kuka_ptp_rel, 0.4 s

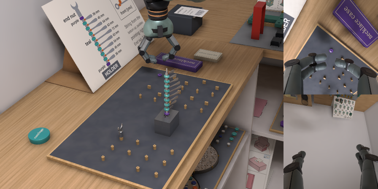R joints 102 139 133 -56 105 129, 104 -431 1647, 79 -46 -39, 52 85 5, 126, tips 0 -75 146, 12 74 147, -12 74 147. L joints 35 6 38 5 -73 70, 572 297 888, 0 0 -100, -26 -97 0, 18, tips 0 18 130, 12 -17 131, -12 -17 131. Torso joints 937. Base. Camera -568 797 1537, 80 -30 -53, -38 -92 -5

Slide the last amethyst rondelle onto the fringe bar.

R: PTP_REL {A1 0.13, A2 -0.61, A3 0.08, A4 -0.31, A5 0.42, A6 0.27}
L: PTP_REL {A1 -0.16, A2 0.03, A3 0.27, A4 0.02, A5 -0.12, A6 0.00}
L: GRIP(17.8)
SET_torso({t1 -5.9})
